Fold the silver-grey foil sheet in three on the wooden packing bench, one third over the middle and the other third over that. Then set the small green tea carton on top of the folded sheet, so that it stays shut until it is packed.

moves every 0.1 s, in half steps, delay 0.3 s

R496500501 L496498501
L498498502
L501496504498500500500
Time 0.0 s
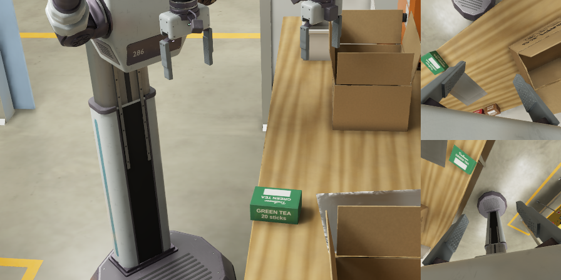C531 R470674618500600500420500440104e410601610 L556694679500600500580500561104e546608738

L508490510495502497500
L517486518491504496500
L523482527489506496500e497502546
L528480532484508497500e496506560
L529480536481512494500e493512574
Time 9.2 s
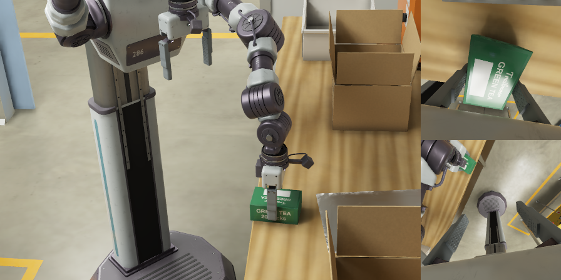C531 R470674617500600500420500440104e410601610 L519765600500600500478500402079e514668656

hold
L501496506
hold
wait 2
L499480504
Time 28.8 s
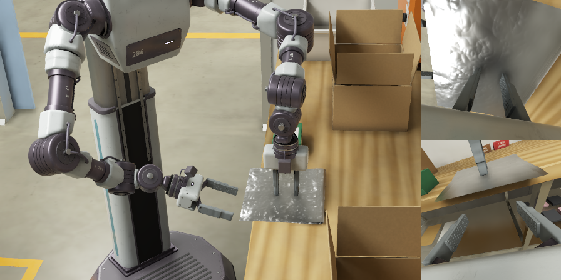C531 R493778625594531487487499401104e384721606 L527771621501600499599499485039e538676675

hold
hold
L497490505503500515500e502490500
R502498502 L499478504504498529500e506480501
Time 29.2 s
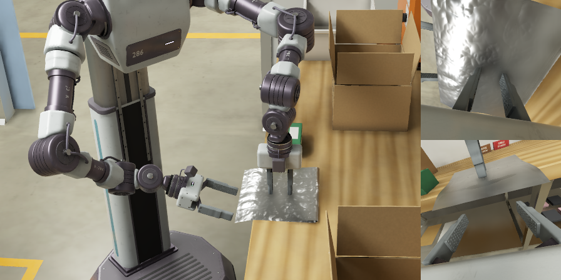C531 R493778625594531487487499401104e384721606 L524771622501600500599499486039e538676675

R518498502 L512476500506498540500
R539494500 L523488498506498540487
R552486496 L527502499506500540500
R550474494 L525508497503500537475e439524447
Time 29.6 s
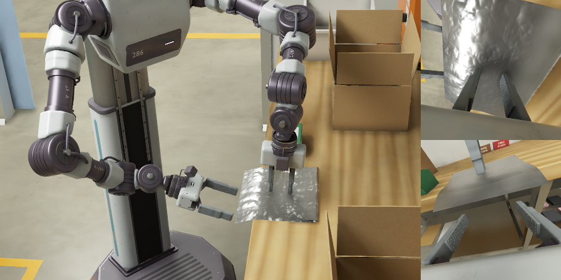C531 R494778625594531487487499401104e384721606 L524768622486599502598514487040e539673675

R538454495 L517514495499500524500
R525438499 L511514496498500510483
R527422499e518462469 L504512503
R537420499
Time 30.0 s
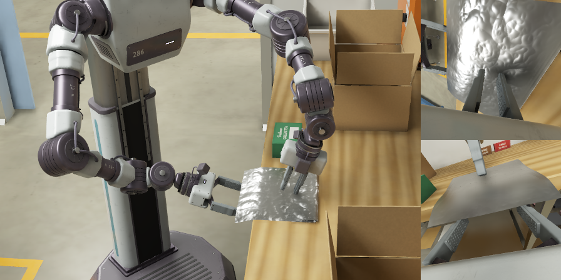C531 R503774624594531487486499401104e390720605 L529770621463593505592537487016e531676668

R549428498 L499504506
R554442496
R554456494
R554468494
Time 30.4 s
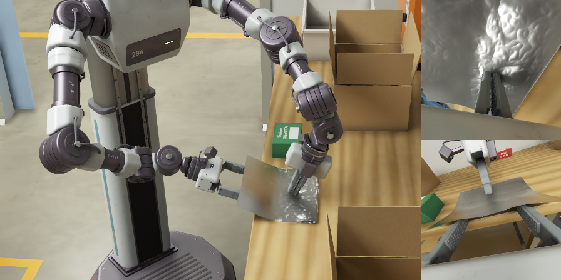C531 R509760623594531487486499401104e394713600 L530771620463593505592538487005e528678666

R552484494e548484495
R552494496
R544500494
R537500497
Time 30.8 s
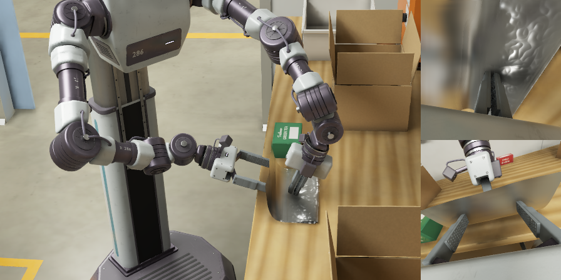C531 R520754622594531487487500401104e402710598 L530771620463593505592538487005e528678666

R531500498501500504500
R529502500502500509500 L498502508
R531506498503500515500 L511496506501500496500
R531514498502500523500 L530490504500500490500
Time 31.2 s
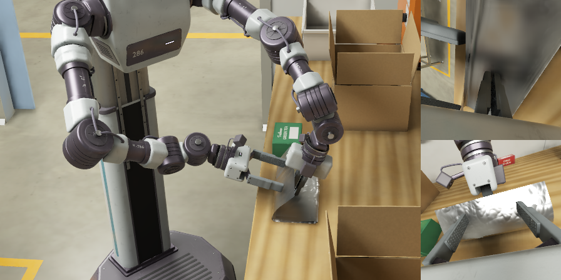C531 R527754621594531487487499401104e407709599 L530771620463593505592538487005e528678666

R529522498503500527500 L551486498498500479500
R521526498504500531500 L566482497496498471500
R510532502504500533500e549462498 L570480498495498464500
R500534502504500533500e549466502 L567478499495500462500
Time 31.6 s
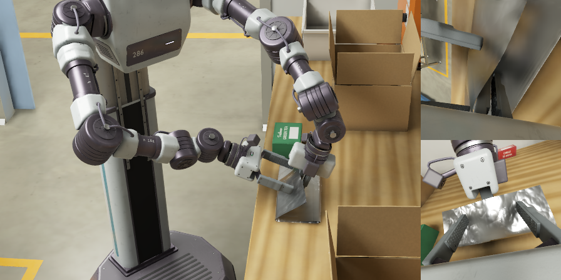C531 R533756620590541488487500401104e414706599 L534770620466594505593534487005e527678666

R491534504504500533500e542470502 L553472498495500464500
R485526501504500529500 L537466499496500467500
R485500501501500515500 L520456500495500473500
R481476502498500498500 L510452502496500479500
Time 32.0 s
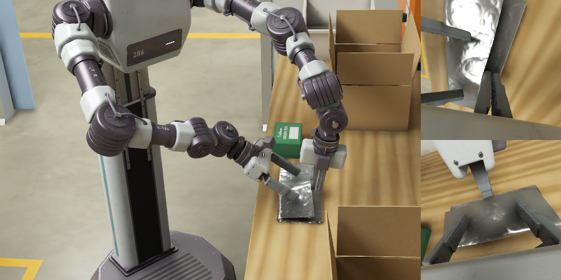C531 R535763620578561489487500401104e424699598 L549766618490600502599510486005e533671670

R460456506498500481500 L502454502497500485500
R433452511496498469500 L495460503500500488500
R404462513495498462500 L489468502
R393472513495500464500e373546495 L487476504501500496500
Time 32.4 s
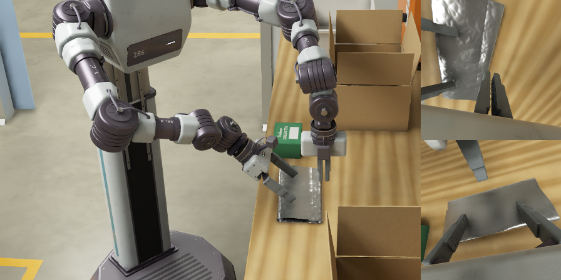C531 R531761620577563489486499401104e422697596 L552758618505600499599494487005e539664674

R421484509497500475500 L489486504e497490495
R462490505 L495494505e495492495
hold
hold
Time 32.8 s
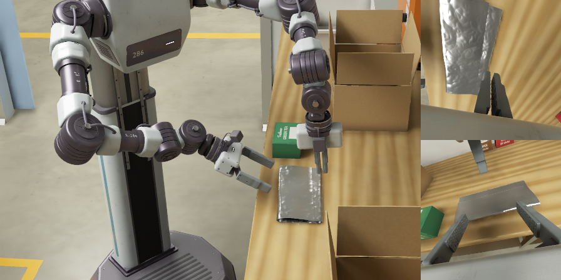C531 R516755622588547488487500401104e404702594 L550754618509600499599491486005e539661674

hold
hold
hold
R495498503 L497496505
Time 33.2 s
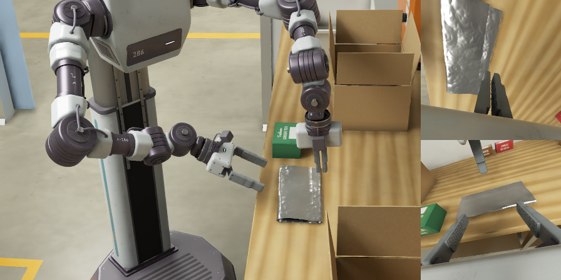C531 R514755622589544488487500401104e399704595 L551754618509600499599491486005e539660674

hold
hold
hold
R485500491 L493496523496500501514
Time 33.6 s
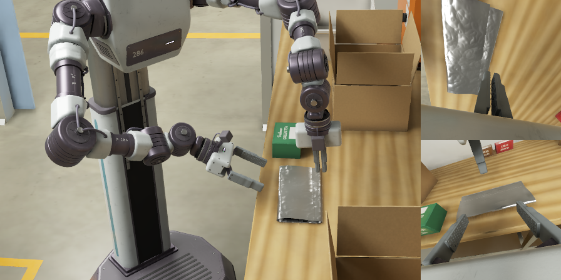C531 R513755622589544488487500401104e398704595 L550753618509600499599491486005e540660675

R471502480 L487492544493500505528
R452504466 L478488577491500504500e565480584
R441506460 L471486596491500506538e563476594
R430508451 L466486611493500507500e562480606
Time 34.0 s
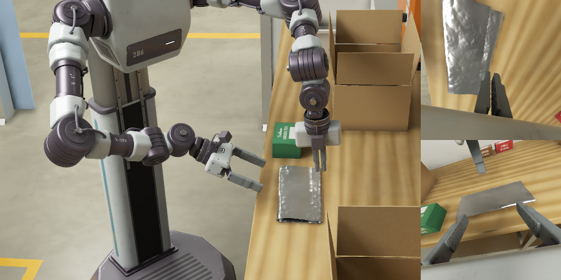C531 R512755621589544488487500401104e398704595 L550753620509600498599491487007e541660676

R429508449 L466484611493502507535e554492607
R441508458 L467486614493502507500e547498611
R458504467 L467486612493500505531e541498612
R477502483 L470488610493500507500e531502608
